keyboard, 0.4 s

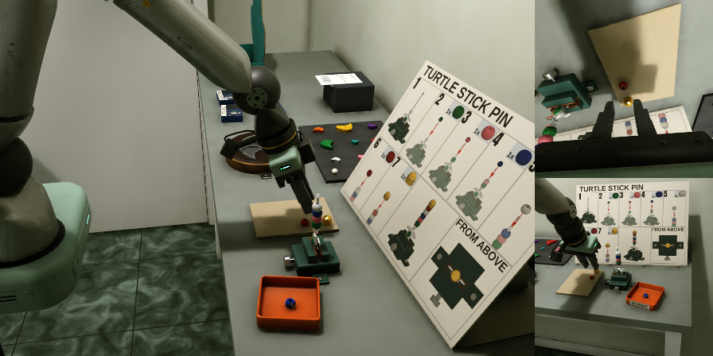R 69 495 772, 39 92 -1, 1 0 100, 28. Camera 1436, 0 50 86, 100 0 0

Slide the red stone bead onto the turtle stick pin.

> f14 w1
